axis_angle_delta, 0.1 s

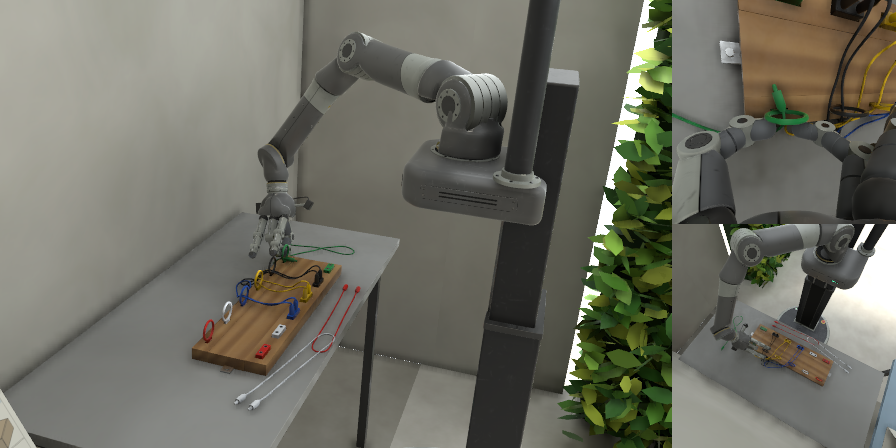R 551 -191 44, -21 34 -91, 3 94 35, 18, tips 0 -22 158, 30 125 157, 0 19 160, -30 122 160. Base. Camera -93 1482 851, 26 -89 -37, -95 -30 6

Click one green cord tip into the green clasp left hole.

position: 0.1 0.0 0.3; rotation: -0.86 -0.51 0.00 0.5; gripper: 1.8; thumb: 0.0 0.0 0.0; index: 0.0 0.0 0.0; middle: 0.0 0.1 0.0; ring: 0.0 0.5 -0.4
base: 0.0 0.0 0.0
